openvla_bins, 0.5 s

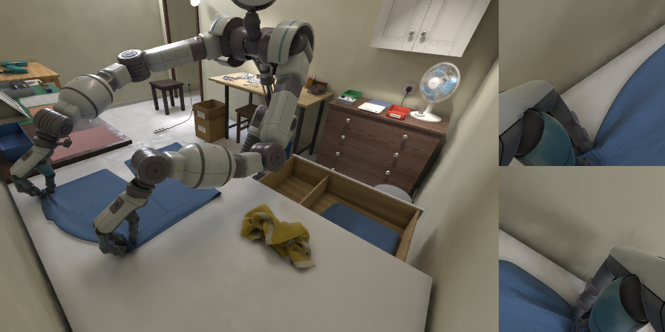R -740 92 803, -5 83 55, -66 39 -65, 6, tips 22 40 155, 30 65 156, 6 67 155. L -364 221 650, -5 84 55, 65 -39 65, 12, tips 22 -35 154, 30 -64 155, 6 -71 155. Base. Camera 736, 5 -83 -55

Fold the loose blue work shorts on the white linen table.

128 128 128 128 128 128 0 130 144 123 127 119 124 128 123 125 128 128 128 128 128 128 0 128 123 127 128 130 127 128 132 127 128 128 128
